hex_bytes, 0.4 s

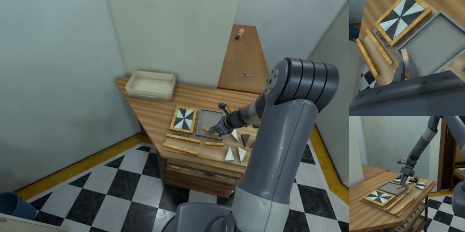R 194 672 484, -45 85 28, 61 6 79, 13. Base. Camera 750, 0 76 65, 100 0 0

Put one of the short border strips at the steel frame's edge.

80A80C82498683F4DCF07800800800
